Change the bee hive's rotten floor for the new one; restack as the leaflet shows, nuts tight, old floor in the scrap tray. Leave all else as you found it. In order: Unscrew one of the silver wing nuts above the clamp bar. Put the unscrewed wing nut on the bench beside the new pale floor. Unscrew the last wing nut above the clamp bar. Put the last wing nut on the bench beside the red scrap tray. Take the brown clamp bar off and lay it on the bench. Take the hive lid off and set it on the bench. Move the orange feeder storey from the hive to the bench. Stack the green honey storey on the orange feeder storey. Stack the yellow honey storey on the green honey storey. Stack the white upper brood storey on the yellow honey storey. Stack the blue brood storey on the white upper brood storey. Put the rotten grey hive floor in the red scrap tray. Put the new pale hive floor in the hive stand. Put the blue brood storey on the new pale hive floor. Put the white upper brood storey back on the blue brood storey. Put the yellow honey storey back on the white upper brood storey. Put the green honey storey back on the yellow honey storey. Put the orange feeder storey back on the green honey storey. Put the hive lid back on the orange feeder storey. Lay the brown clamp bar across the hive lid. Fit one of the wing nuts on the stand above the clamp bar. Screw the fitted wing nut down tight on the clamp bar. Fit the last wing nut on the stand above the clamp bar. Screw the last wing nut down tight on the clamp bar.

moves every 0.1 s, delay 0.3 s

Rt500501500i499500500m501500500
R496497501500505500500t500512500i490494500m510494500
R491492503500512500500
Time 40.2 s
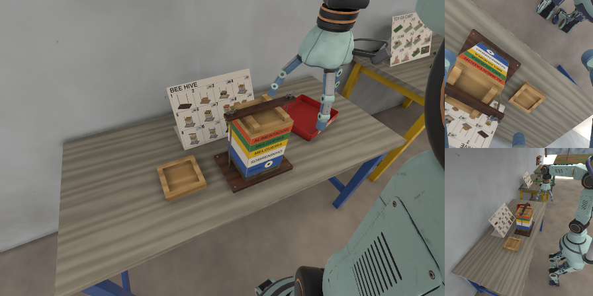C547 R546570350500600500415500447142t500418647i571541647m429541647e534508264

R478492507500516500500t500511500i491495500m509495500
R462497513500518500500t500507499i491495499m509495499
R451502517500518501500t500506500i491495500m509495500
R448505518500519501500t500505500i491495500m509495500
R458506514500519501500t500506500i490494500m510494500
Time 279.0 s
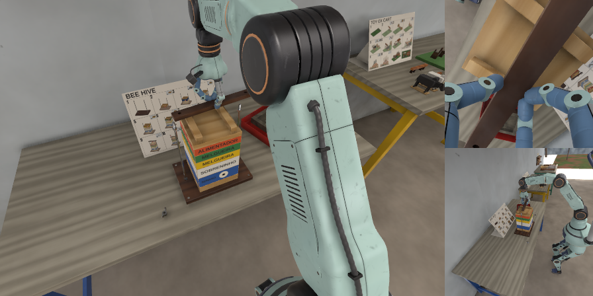C547 R488604394503600496457505590020t500473646i506512640m494512640e517531316

Rt500529486i486480486m513480486
hold
R500502499
R500504499
R500505500501500500500
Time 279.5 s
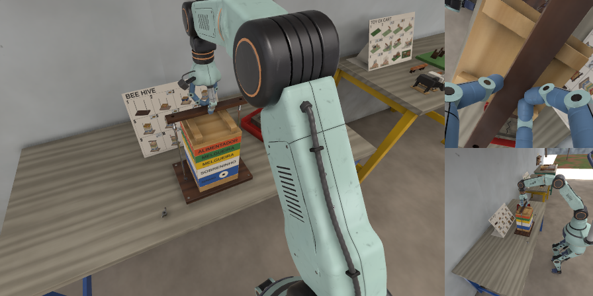C547 R486606394502600496460505591020t500473646i506512640m494512640e516532316

R500506500
R500505499t500530485i486483486m514483486
R500506499500501499500
R500506500
R500506500
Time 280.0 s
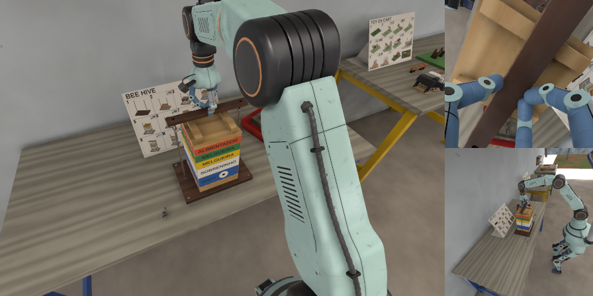C547 R486609394502600496460504592020t500473646i506512640m494512640e516531316

R500505500
R500505500
R500506500
R500506500
R500505500
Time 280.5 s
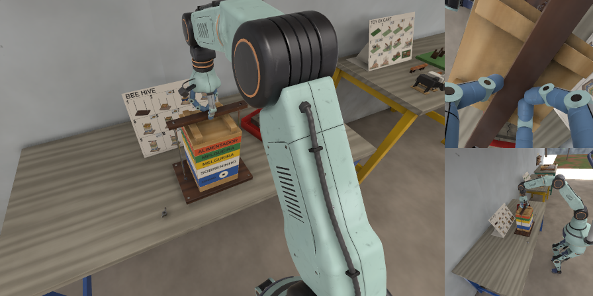C547 R486612394503600496461504592020t500473646i506512640m494513640e516532316

R500503500
hold
hold
R500500500
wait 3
Rt500521491i488489491m512489491
R500501500t500506498i497496498m503496498
Rt500499500i501501500m499501500
Rt500497500i504502500m496502500
R500502500t500495500i507503501m493503501
Rt500489500i517506504m482507504
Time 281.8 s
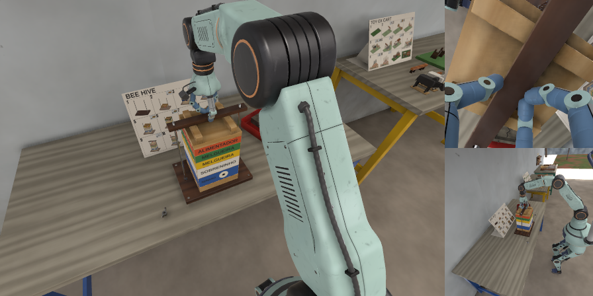C547 R486614394503600497461504592022t500472646i506513640m494513641e516532317

Ri520504505m478505505
Rt500497500i517503504m483503504
Rt500502500i510500502m490500502
Ri505500501m496499501
Ri503500501m498499501
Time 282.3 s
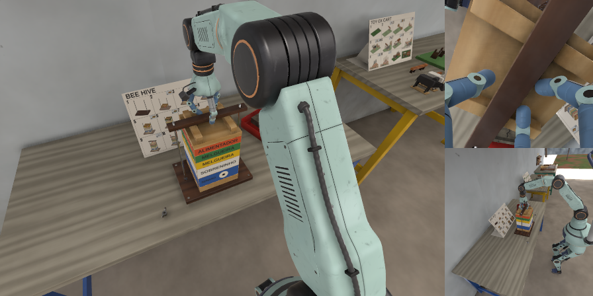C547 R486614394503600496461504592053t500461646i526518645m473519645e516532317

hold
Ri501500501
hold
R500499500
hold
R500497500
R500488500
R499479498501499500500
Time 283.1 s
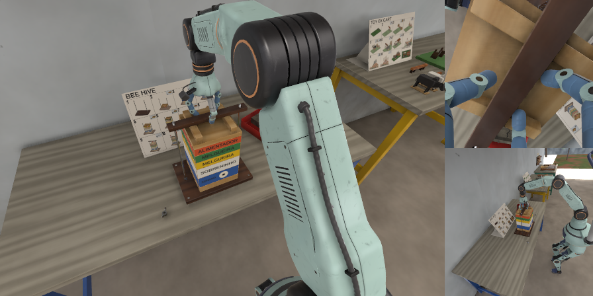C547 R486614394503600496461504592056t500464646i531518647m469518646e516532317

R493479489501497500500
R486484477500494500500
R477489464500490500500
R471493454500488501500
R468501449500486501500
